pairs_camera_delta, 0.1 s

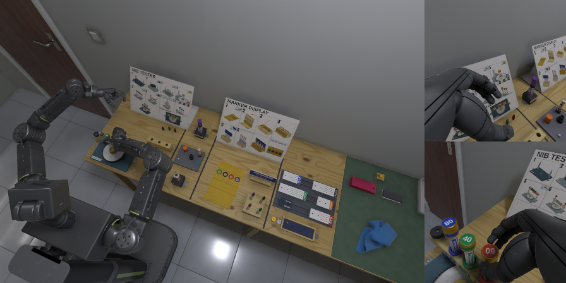R -547 -26 1358, -55 33 77, 8 -89 44, 26, tips 13 19 104, 20 58 105, 5 58 105, -8 34 55, -18 33 49. L -457 -190 1210, 52 67 52, -58 73 -36, 41, tips 13 -13 105, 20 -66 106, 5 -66 105, -9 -34 55, -18 -32 50. Base. Camera 1382, 0 -44 -90

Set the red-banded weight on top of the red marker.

R: position x=-1 y=+1 z=+0 grip=-6 thumb thumb_x=+0 thumb_y=+4 thumb_z=+0 index index_x=+0 index_y=-4 index_z=+0 middle middle_x=+0 middle_y=-4 middle_z=+0 ring ring_x=+0 ring_y=+0 ring_z=+1 little little_x=+0 little_y=+0 little_z=+1 | L: position x=+0 y=+0 z=+0 thumb thumb_x=+0 thumb_y=+1 thumb_z=+0 index index_x=+0 index_y=+0 index_z=+0 middle middle_x=+0 middle_y=+0 middle_z=+0 ring ring_x=+0 ring_y=+0 ring_z=+0 little little_x=+0 little_y=+0 little_z=+0
